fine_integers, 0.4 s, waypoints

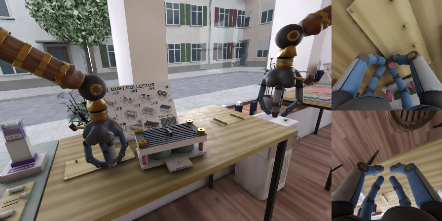R 314 -477 147, 0 0 -100, 94 33 0, 30, tips 0 -25 178, 25 0 179, 0 25 178, -25 0 179. L 555 162 26, 5 -3 -100, 99 12 5, 26, tips 0 27 177, 19 0 173, 0 -19 174, -25 -4 177. Base. Camera 8 219 378, 83 -47 -31, -51 -86 -6
31356,-47696,14692,-18140,-25648,-10,3032,0,-2525,17849,2501,25,17883,35,2467,17840,-2496,-37,17862,55474,16188,2613,20407,23059,154,2613,0,2688,17733,1856,-8,17345,38,-1884,17391,-2541,-368,17687,0,0,0

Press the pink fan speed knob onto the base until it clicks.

31364,-47713,14682,-18141,-25649,-12,3072,0,-2531,17848,2536,18,17898,83,2443,17843,-2530,-29,17877,55313,16069,5907,19603,23332,181,1123,0,2249,17542,1863,-9,17315,40,-1890,17362,-1878,273,17411,4,-1,-1
